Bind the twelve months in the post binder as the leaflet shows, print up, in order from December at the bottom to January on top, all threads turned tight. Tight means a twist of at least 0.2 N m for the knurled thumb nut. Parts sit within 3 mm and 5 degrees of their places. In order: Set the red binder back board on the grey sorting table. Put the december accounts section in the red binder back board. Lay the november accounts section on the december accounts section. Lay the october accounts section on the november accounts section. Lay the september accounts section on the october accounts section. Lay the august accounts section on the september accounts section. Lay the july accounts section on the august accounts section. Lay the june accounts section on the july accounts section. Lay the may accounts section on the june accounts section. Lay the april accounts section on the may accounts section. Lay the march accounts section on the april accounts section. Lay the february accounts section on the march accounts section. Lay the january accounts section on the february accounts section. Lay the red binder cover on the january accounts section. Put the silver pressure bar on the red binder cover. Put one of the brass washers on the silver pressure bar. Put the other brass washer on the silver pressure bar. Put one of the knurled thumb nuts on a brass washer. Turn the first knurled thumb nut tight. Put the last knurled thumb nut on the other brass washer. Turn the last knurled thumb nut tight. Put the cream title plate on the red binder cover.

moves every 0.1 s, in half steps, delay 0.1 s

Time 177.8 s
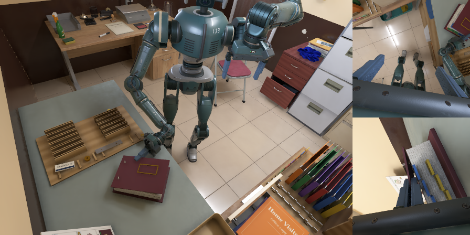C547 R470704368437512423520598499004e458663457 L568602401499600500400499496110e617561456

R500500500
hold
hold
hold
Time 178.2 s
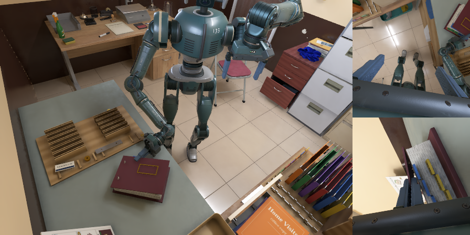C547 R470704368437512423520598499004e458663457 L568602401499600500400499496110e617561456

R500502500502500499510
R500502500502500499506
hold
hold
R507502509
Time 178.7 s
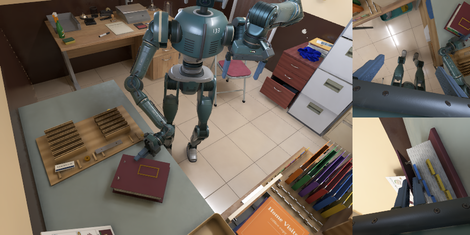C547 R470704368437512423520598500009e458663457 L568602401499600500400499496110e617561456

R518500526
R529498542
R535496548e496506507
R527494538
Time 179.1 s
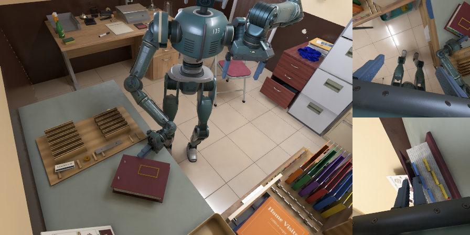C547 R474704374437513423520598500009e457664459 L568602401499600500400499496110e617561456

R513496517
hold
R500500500
hold
Re500494494
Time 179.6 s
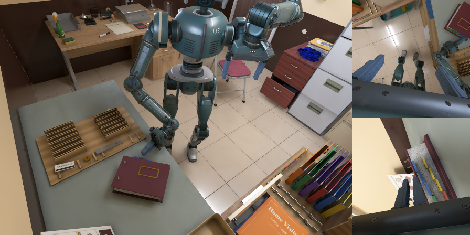C547 R477703378437513423520598500009e456665459 L568602401499600500400499496110e617561456

Re501482481
R499500498e500472471
Re501468468
Re503468468
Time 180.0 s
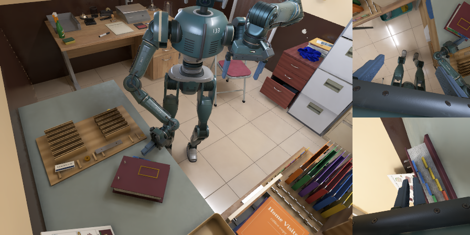C547 R477704378437513423520598500009e456661456 L568602401499600500400499496110e617561456

R502498499e506468469
R502498499500500500500e506476477
Re503488489
hold
